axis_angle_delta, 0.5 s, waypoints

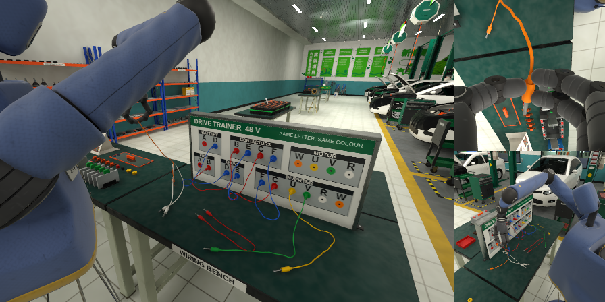R 419 414 417, -4 18 -98, -98 -20 0, 5, tips 0 -15 159, 15 12 159, -15 13 161. Base. Camera 221 -688 642, 53 78 -34, 83 -56 1

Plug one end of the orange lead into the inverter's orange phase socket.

position: 2.1 -1.7 8.8; rotation: 0.01 0.02 -1.00 5.0; gripper: 0.0; thumb: 0.0 1.5 -0.9; index: 0.0 -1.0 -0.5; middle: 0.0 -1.4 -0.7
base: 0.0 0.0 0.0
